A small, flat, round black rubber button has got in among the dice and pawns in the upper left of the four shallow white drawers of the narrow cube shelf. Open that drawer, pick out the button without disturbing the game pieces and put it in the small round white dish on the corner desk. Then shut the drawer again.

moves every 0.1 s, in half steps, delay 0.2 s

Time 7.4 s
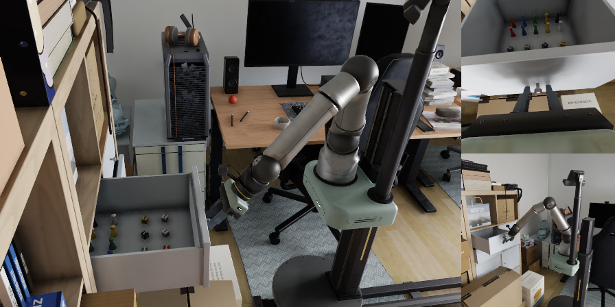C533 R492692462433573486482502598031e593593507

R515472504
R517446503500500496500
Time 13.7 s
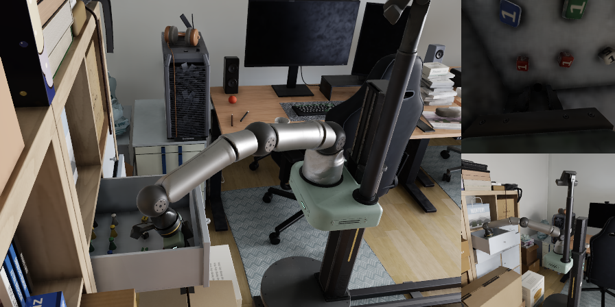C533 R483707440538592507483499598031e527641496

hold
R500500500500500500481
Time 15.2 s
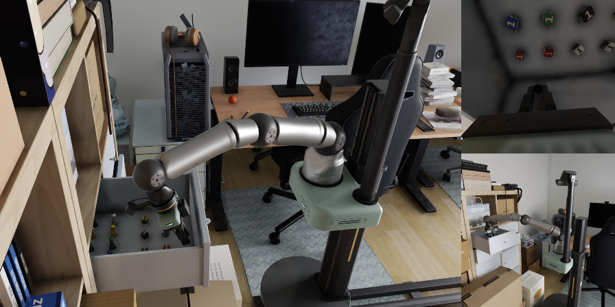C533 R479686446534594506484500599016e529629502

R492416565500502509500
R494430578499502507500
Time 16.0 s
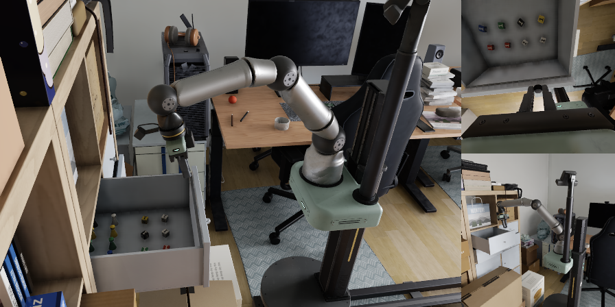C533 R478661483524597503487500599016e544597527

R513512606
R512512609
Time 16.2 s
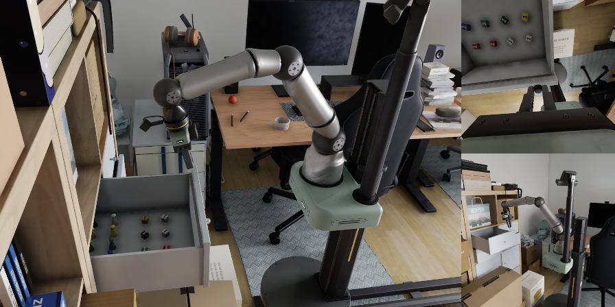C533 R479662495524597503487500599016e548593533

R512514609
R514514608501502502500
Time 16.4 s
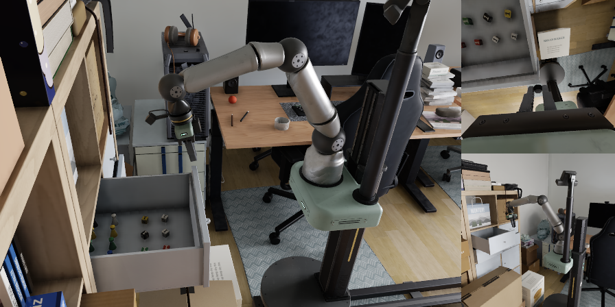C533 R481664507523597502488501599016e551589539

R517514604
R519514605
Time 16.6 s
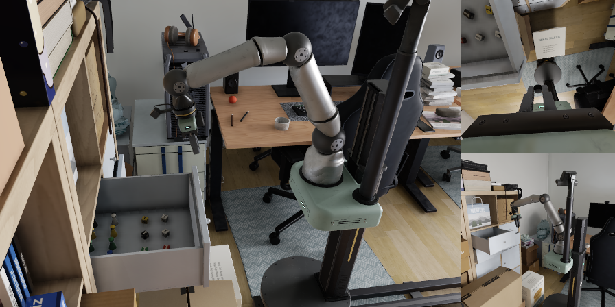C533 R482665519523597502488501599016e554587543

R521518605
R526520605
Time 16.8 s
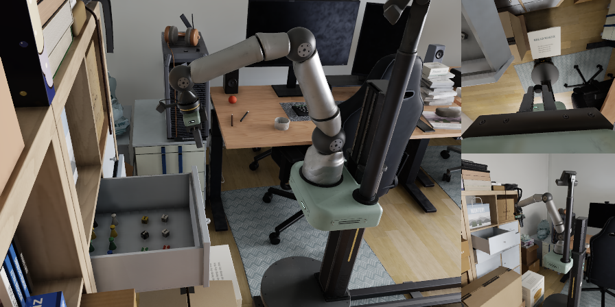C533 R484667531523597502489501599016e557585547

R529520603500502500500
R533520601
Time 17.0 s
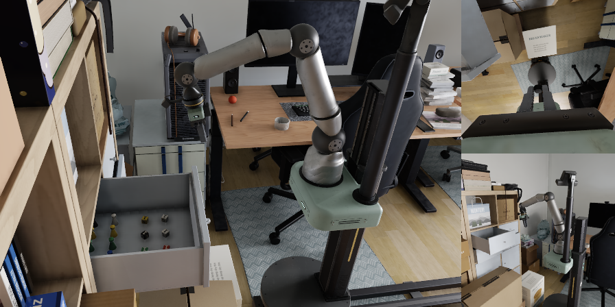C533 R487669543523597502489501599016e560584550

R535522601
R538524599
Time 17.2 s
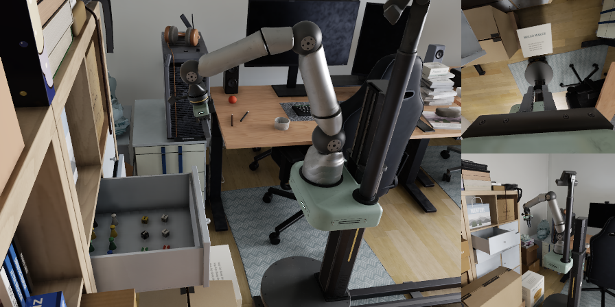C533 R490672555523597501490501599016e563582553

R542526597501502502500
R545528594
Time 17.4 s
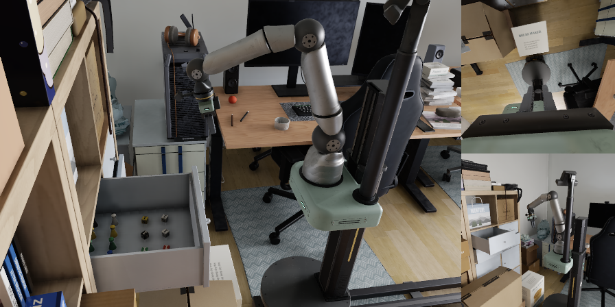C533 R495674566523597501490501599016e565582556

R549528592
R550528591
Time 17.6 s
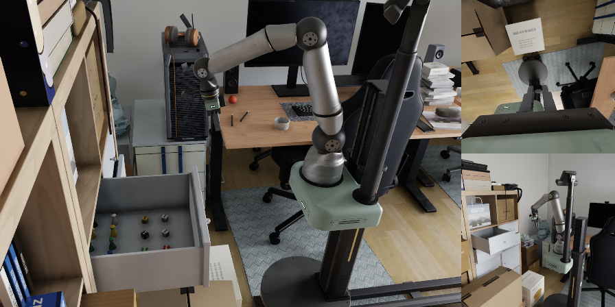C533 R500677577522598501491501600016e567581558

R554530590
R555532587501502502500
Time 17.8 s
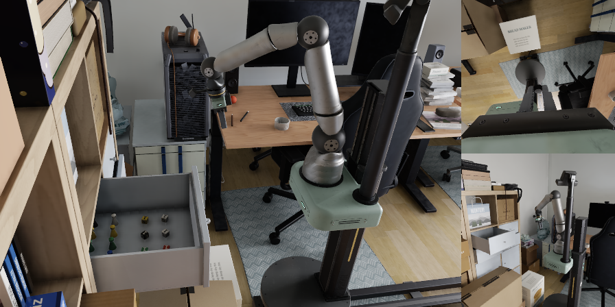C533 R505681587522598501491501600016e568581560

R559534585
R560534585
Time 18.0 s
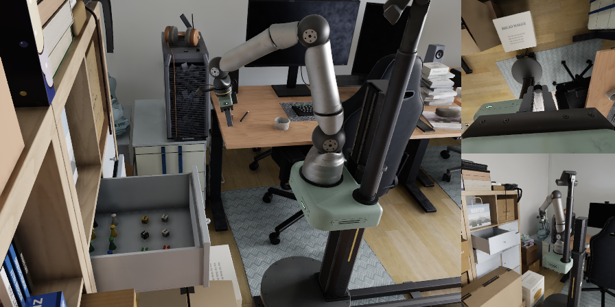C533 R511684597522598501491501600016e569581563

R560534585502502499500
R560534585
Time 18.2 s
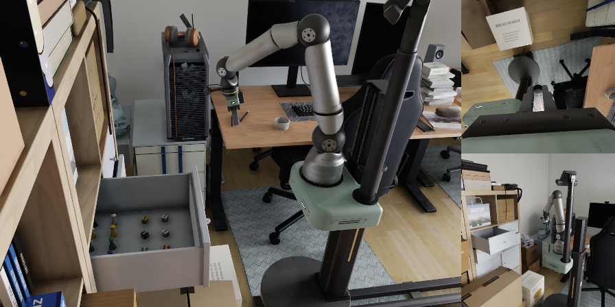C533 R518688607521598501491501600016e569581565

R559532585
R557532586
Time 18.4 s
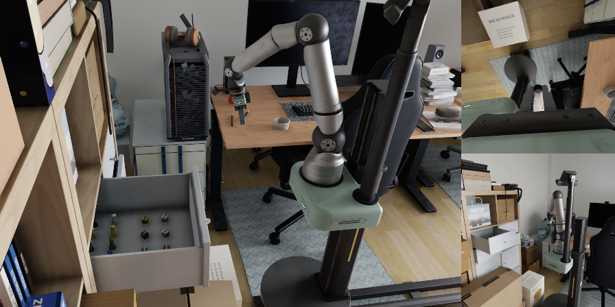C533 R525692616521598501492501600016e567582568

R555532587501502502500
R554530590
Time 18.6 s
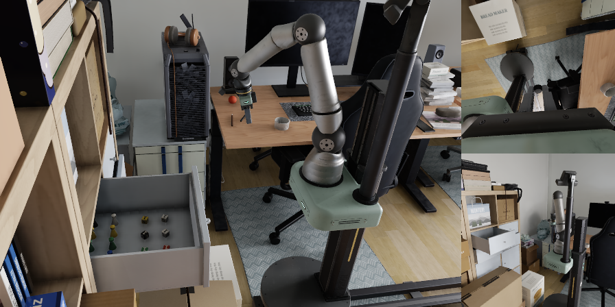C533 R531695626521598501492501600016e565583572

R553528592
R549530592
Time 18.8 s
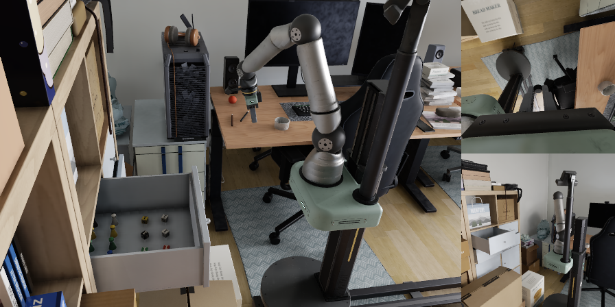C533 R538699636521598501493501600016e563585578

R547530593500502500500
R546528596
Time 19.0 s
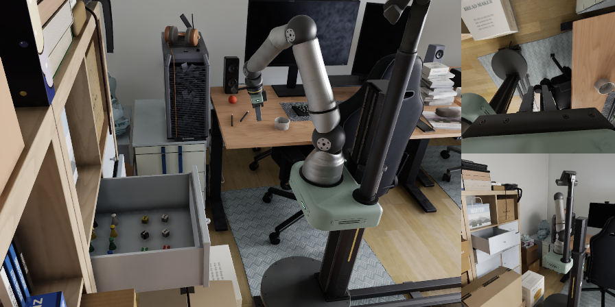C533 R543702646520598501493501600016e560588584

R542526597
R539526596
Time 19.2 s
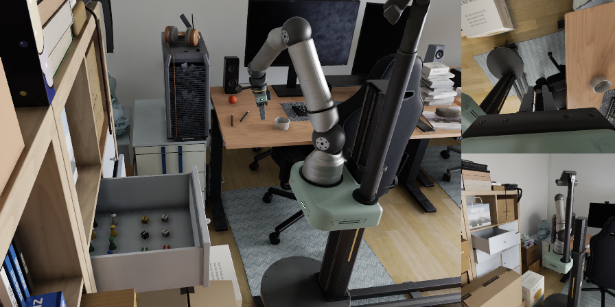C533 R549706657521598500494501600016e558592592

R538526599
R537524600501502502500
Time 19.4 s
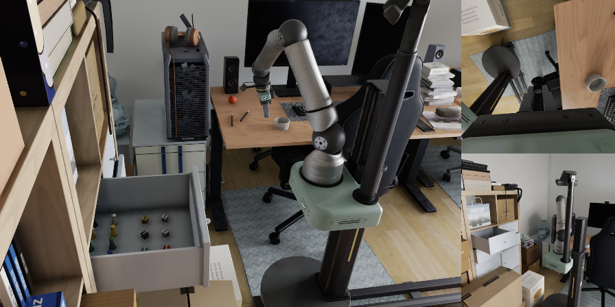C533 R553709668521598500494501600016e557597600

R537522600e501552570
R535524601
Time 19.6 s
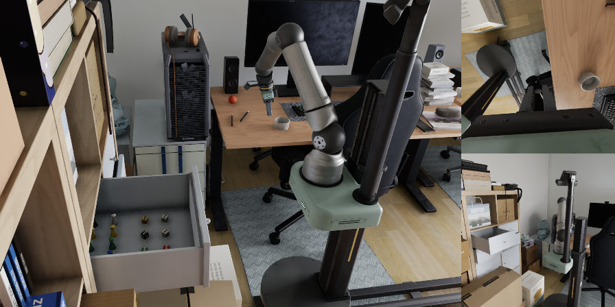C533 R558712679520598500495501600016e557602609

R534524599
R535524601503502501500
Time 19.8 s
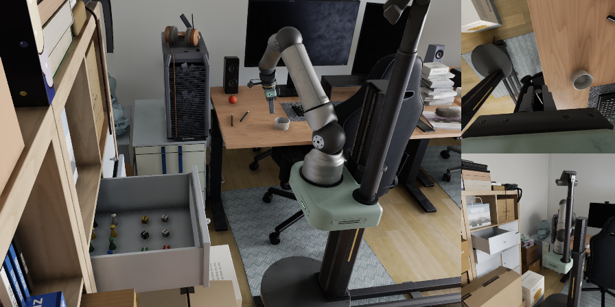C533 R562714690520598500495501600016e558609617

R534526599
R532532593
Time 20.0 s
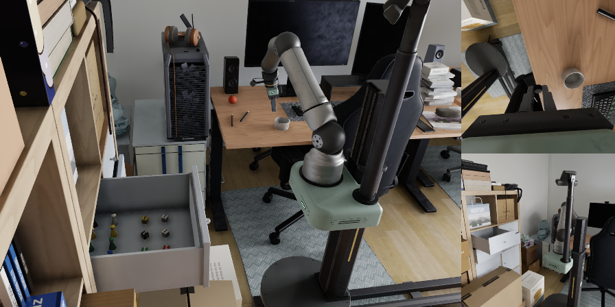C533 R566717701520598500495501600016e560616625

R530540585
R527546578
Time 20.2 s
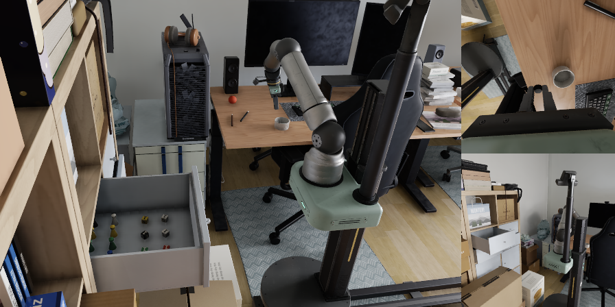C533 R570720712520598500496501600016e563625633

R523548569501500502500
R518548558
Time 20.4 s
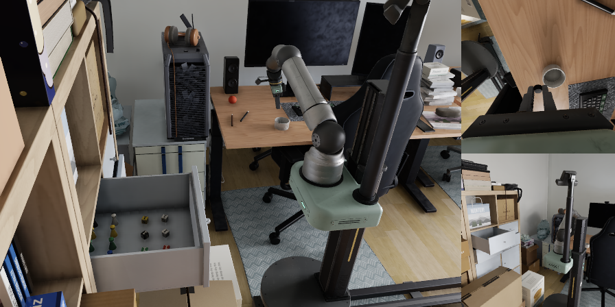C533 R573725722520598500496501600016e566636639

R513538543
R507524525
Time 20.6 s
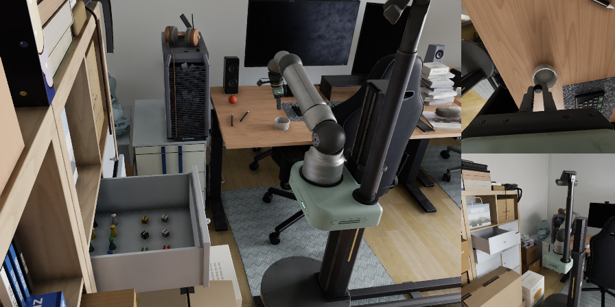C533 R575730729519598500496501600016e570646644

R505510511
hold
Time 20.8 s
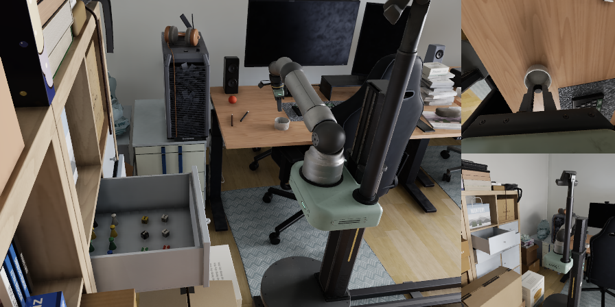C533 R577734733519598500496501600016e572652646

hold
R507510497
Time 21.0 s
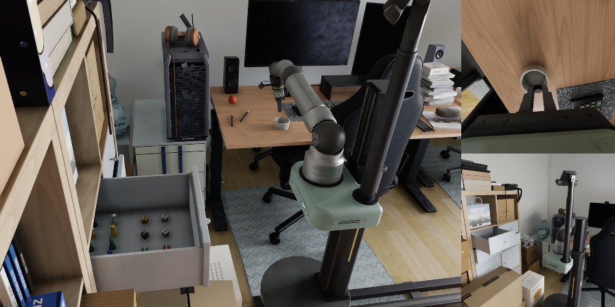C533 R577735734519598500496500600016e572653647

R518524492
R525538488
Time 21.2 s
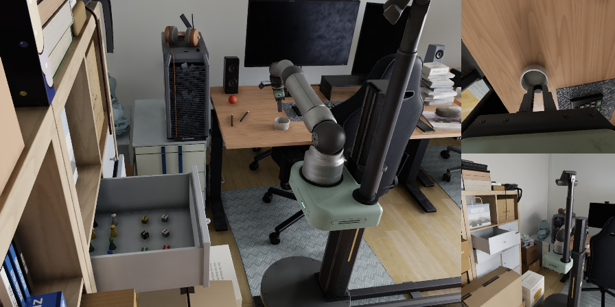C533 R577735734519598500496500600016e572653647

R525548488502502499500
R516554491
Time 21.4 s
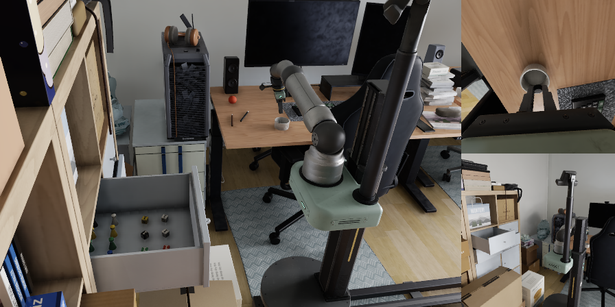C533 R580738733519598500496500600016e573652647

R505552496
R500542500
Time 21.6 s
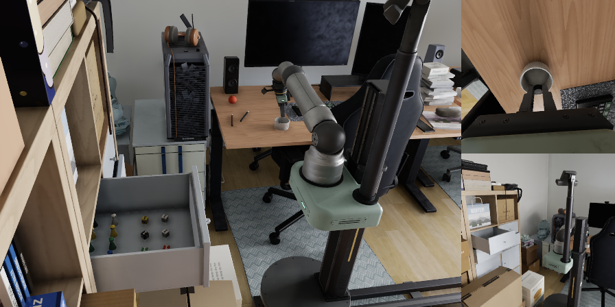C533 R582744731519598501497500600016e573654647

R501532502
R500524500
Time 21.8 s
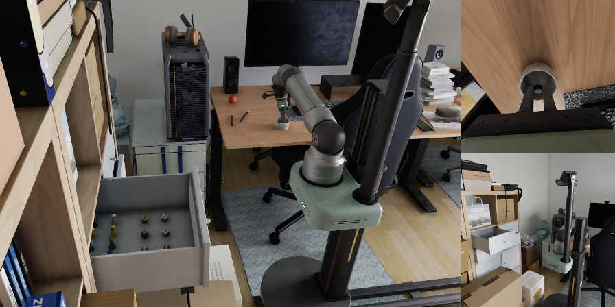C533 R582750731519598501497500600016e573657648

R500518500
R500510500
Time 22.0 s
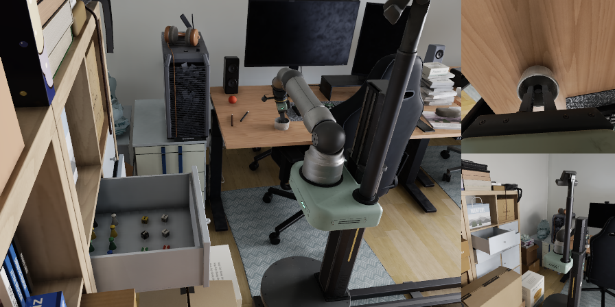C533 R583753731519598501497500600016e573659648

hold
hold
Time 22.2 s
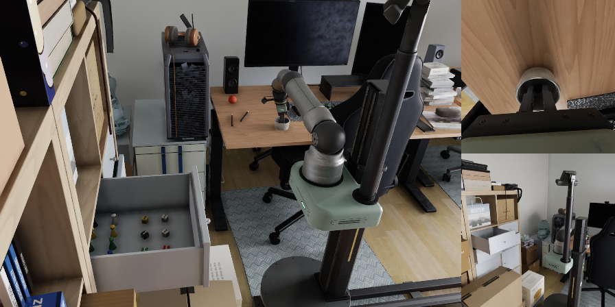C533 R583755731519598501497500600016e573660648

R498500501500500500510
R498500501500500500506
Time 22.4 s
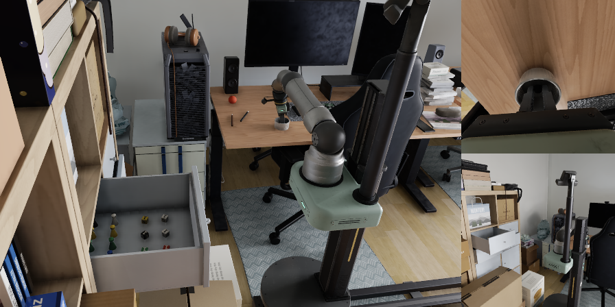C533 R583755731519598501497500600016e573660648

R500500500
hold
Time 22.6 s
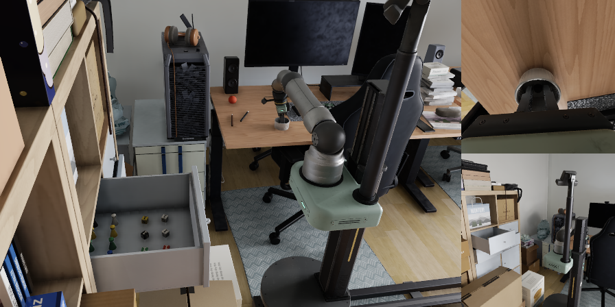C533 R582755731519598501497500600026e573660648

hold
hold
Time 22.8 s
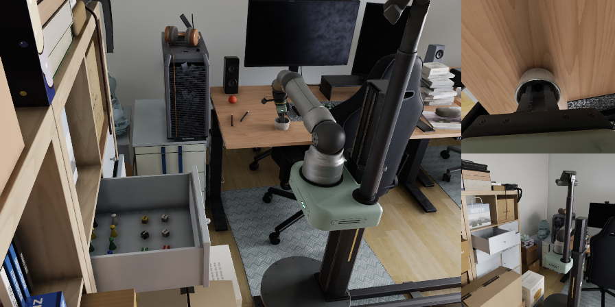C533 R582755731519598501497500600022e573660648

R500480500
R499458498
R497434493
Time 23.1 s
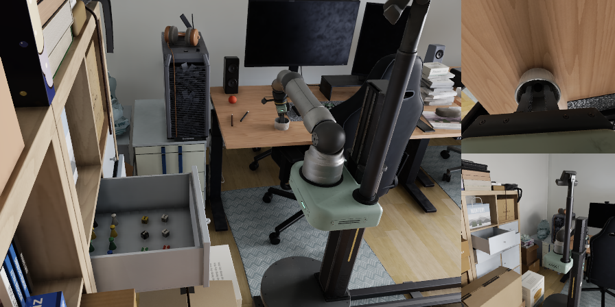C533 R583753731519598501497500600022e573659648

R493420484498500501500
R483414464499500503500
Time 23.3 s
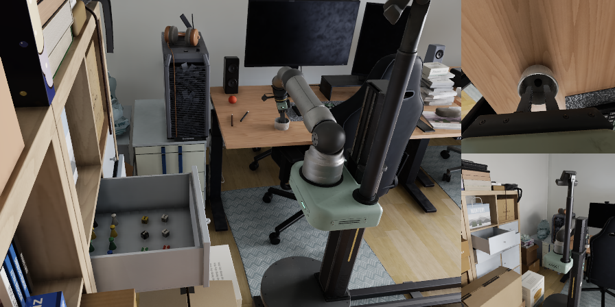C533 R582747730519598501497500600022e573653647

R474418444500500504500e473394455
R468426429500500504500e471394445
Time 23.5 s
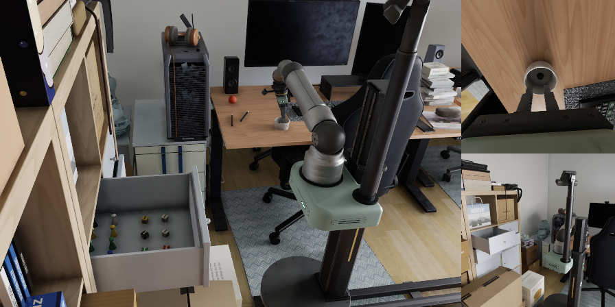C533 R581737727518598501497500600022e571643643

R464438422498500505500e475402441
R461452414498500505500
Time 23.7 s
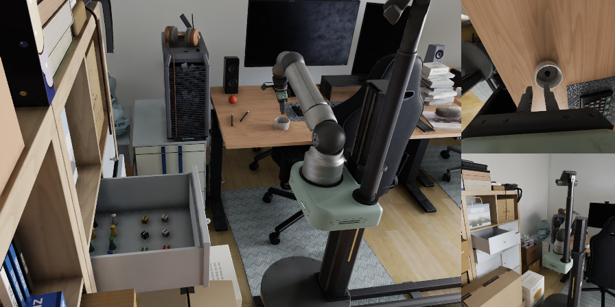C533 R577728719516599501497499600022e568630637

R458462407498500505500
R457468405498500505500
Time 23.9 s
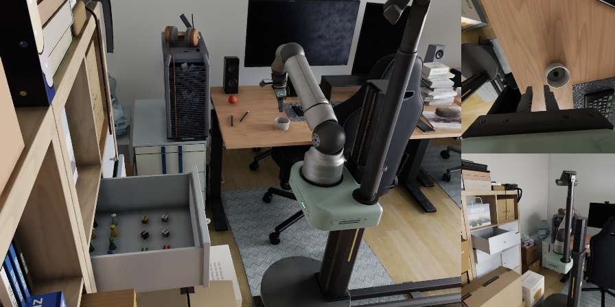C533 R573723709514599501497500600022e565620630

R457472405498500505500
R457472405498500505500
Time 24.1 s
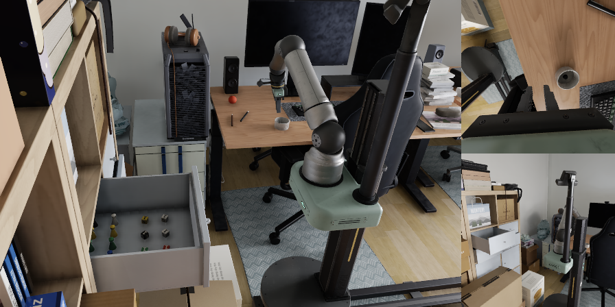C533 R568719699512599501497500600022e564611623

R459472405500500504500
R459474405500500504500
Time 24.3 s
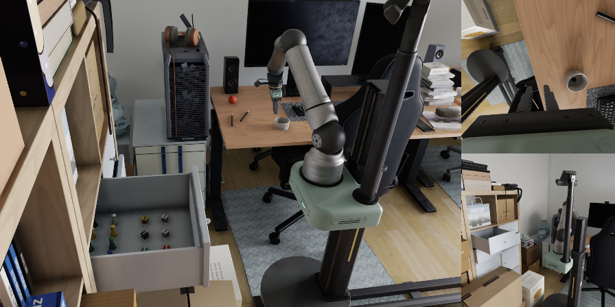C533 R563716688510600500497500600022e563604615

R455474406498500505500
R453472407498500505500
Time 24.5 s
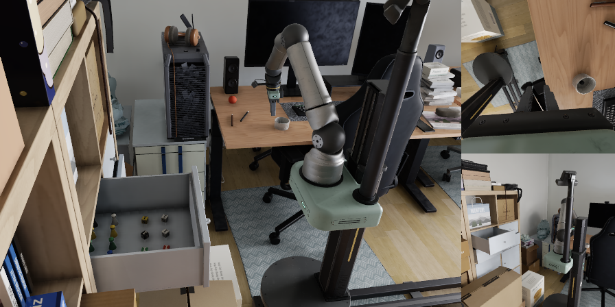C533 R558713677508600501497499600022e563598607

R453474407498500505500
R453476407498500505500
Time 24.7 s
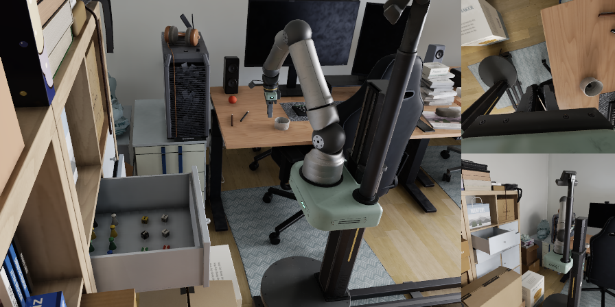C533 R553710667506600501497500600022e564593599

R450476409498500505500
R445476409498500505500
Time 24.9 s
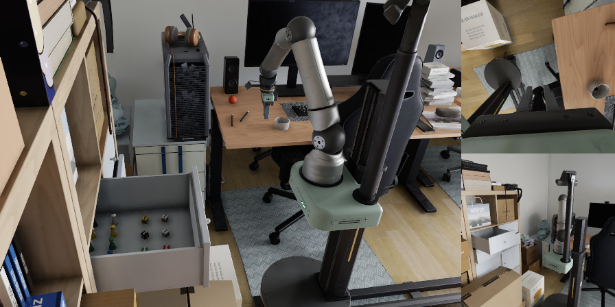C533 R548707656504600500497500600022e566588591

R444476411498500505500
R442478412501500506500
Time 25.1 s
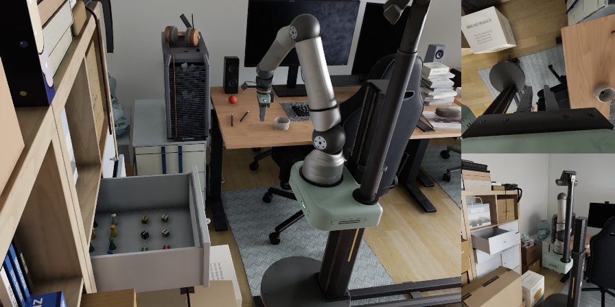C533 R542704646502600500497500600022e568585584

R441480413501500506500
R439480414498500505500
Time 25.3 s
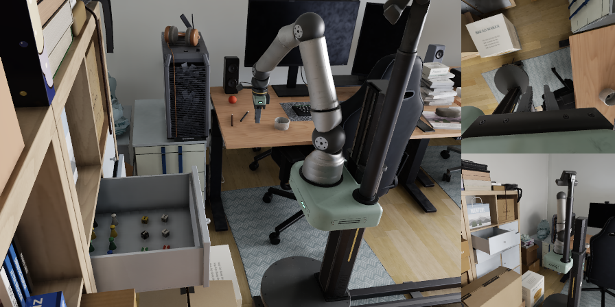C533 R535702636499600500497500600022e570583578

R437480414498500505500
R437480414498500505500
